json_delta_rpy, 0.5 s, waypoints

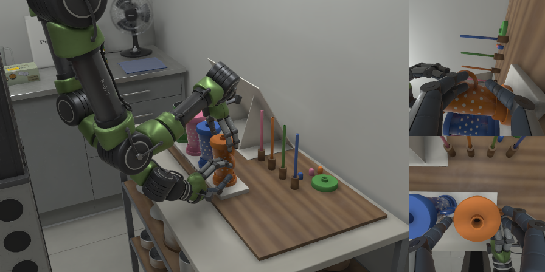R 507 -4 1077, 17 1 -98, 10 -100 1, 89, tips 0 -54 145, 12 53 147, -12 52 147. L 490 -60 997, 98 17 14, 13 2 -99, 30, tips 0 24 146, 12 -23 147, -12 -23 147. Base. Camera -38 -1155 1698, 35 83 -43, 91 -40 -4

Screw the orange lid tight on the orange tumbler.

{"right": {"position": {"x": 0.4, "y": 1.3, "z": 0.5}, "rotation": {"roll": 0.7, "pitch": 0.2, "yaw": 19.1}, "grip": 0.48, "thumb": {"thumb_x": 0.0, "thumb_y": 9.4, "thumb_z": 0.0}, "index": {"index_x": 0.0, "index_y": -9.7, "index_z": -0.1}, "middle": {"middle_x": 0.0, "middle_y": -6.3, "middle_z": 0.0}}, "left": {"position": {"x": 0.2, "y": 0.0, "z": -0.1}, "rotation": {"roll": 0.0, "pitch": 0.0, "yaw": 0.1}, "thumb": {"thumb_x": 0.0, "thumb_y": 0.2, "thumb_z": 0.1}, "index": {"index_x": 0.0, "index_y": 0.0, "index_z": 0.1}, "middle": {"middle_x": 0.0, "middle_y": 0.0, "middle_z": 0.1}}}
